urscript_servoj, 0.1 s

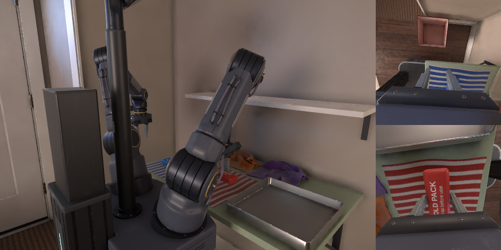R joints -23 41 11 107 -35 47 -31, 400 -9 68, 3 0 -100, -100 0 -3, 58. L joints 23 4 -19 107 -16 57 -124, 300 474 150, 0 0 -100, 100 0 0, 41. Torso joints 459. Base. Camera -321 -630 489, 64 74 -22, 76 -65 -1
servoj([-0.4057, 0.7221, 0.1834, 1.8649, -0.6110, 0.8289, -0.5395]) # right
rq_move(120) # right
servoj([0.3970, 0.0687, -0.3332, 1.8620, -0.2786, 0.9918, -2.1717]) # left
rq_move(161) # left
set_torso([0.459])
set_base([0.000, 0.000, 0.0000])

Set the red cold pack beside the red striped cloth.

servoj([-0.4441, 0.7758, 0.1871, 1.8482, -0.6044, 0.8145, -0.4946]) # right
rq_move(130) # right
set_base([0.000, 0.000, -0.0003])
